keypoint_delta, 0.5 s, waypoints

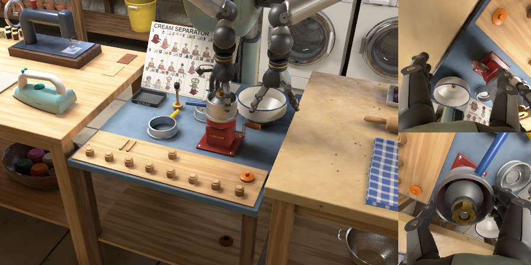R 76 819 1368, -1 100 0, -24 0 97, 105, tips 0 -63 145, 23 56 147, 0 60 147, -23 55 147. L 248 804 1289, 0 100 1, -98 1 -20, 126, tips 0 76 145, 23 -74 147, 0 -74 147, -23 -74 147. Base. Camera 1010, 0 58 82, 100 1 0

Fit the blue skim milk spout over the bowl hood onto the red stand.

R498508501500499504505500494t500501500i500500501m500500501r500500501 L500500500500499501500500500t500500500i500500500m500500500r500500500 B500500500
